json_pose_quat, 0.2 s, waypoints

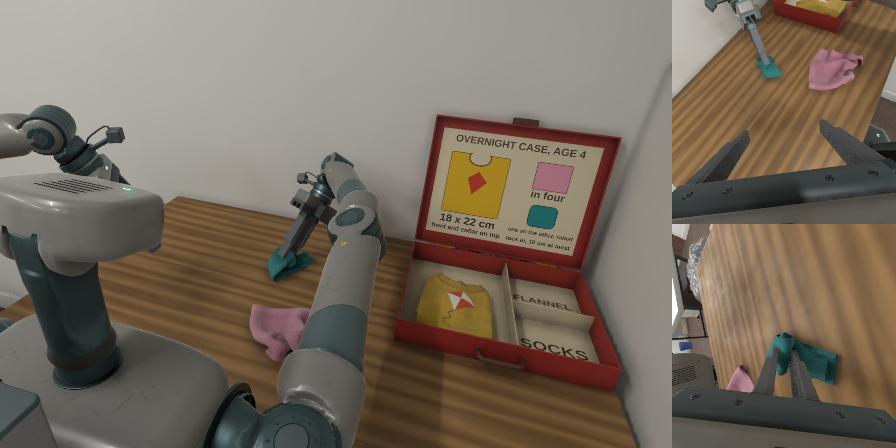R 674 7 41, -53 33 -78, 67 -41 -62, 21. L 446 225 190, 32 -42 -85, -79 -62 1, 128. Base. Camera -207 -337 651, 85 21 -48, 27 -96 6
{"right": {"position": [0.674, 0.007, 0.041], "rotation": [0.286, -0.825, -0.460, 0.160], "gripper": 0.021}, "left": {"position": [0.446, 0.225, 0.190], "rotation": [0.124, 0.865, -0.420, 0.246], "gripper": 0.128}, "base": [0.000, 0.000, 0.000]}

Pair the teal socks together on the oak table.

{"right": {"position": [0.678, 0.004, 0.044], "rotation": [0.266, -0.832, -0.464, 0.148]}}
